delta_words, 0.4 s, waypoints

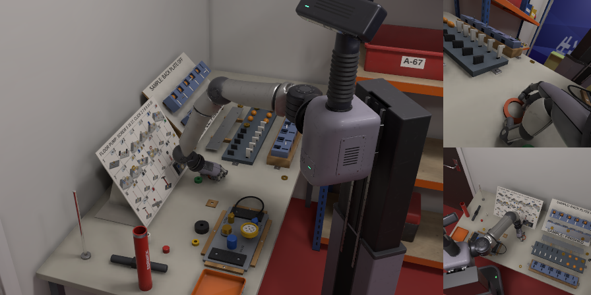R -25 1127 1598, 7 88 46, 99 0 -13, 26, tips 14 13 91, 13 65 91, 5 37 62, -8 34 56. Base. Camera 1126, 0 53 85, 100 0 0

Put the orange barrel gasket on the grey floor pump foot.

R up 8 close 16t499504499i500496499m500500497r500500497 B500500500
